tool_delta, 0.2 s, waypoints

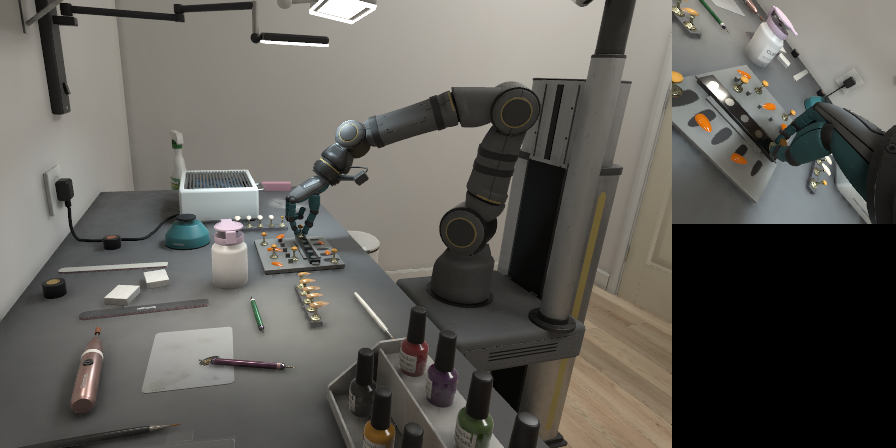R -61 307 889, -4 100 -1, -93 -4 -37, 0, tips 13 31 104, 14 49 105, 5 37 59. Base. Camera 1093, 1 31 95, 100 -4 0

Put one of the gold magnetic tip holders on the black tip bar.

R500500500500500500505t500494500i499505500m500500500 B500500500
